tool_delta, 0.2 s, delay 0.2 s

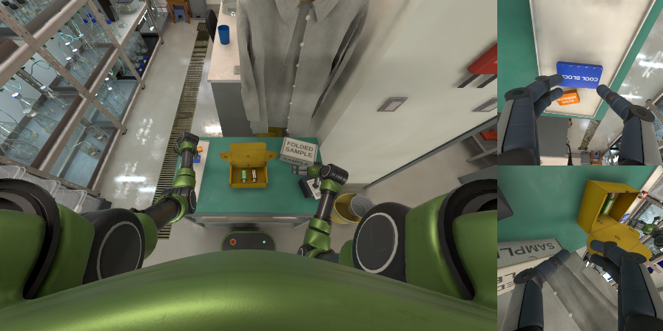R 254 796 381, -65 65 40, -76 -55 -34, 30, tips 0 -24 146, 12 23 147, -12 23 147. L -366 893 516, -1 98 17, -100 0 -3, 50, tips 0 34 145, 12 -33 147, -12 -33 146. Base. Head 0 63. Camera 967, 0 89 45, 100 0 0

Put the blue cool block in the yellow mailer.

R500500500500500500501t500500500i500500500m500500500 L501498500500500499550t500527501i500473500m500474500 B500500500 E500500
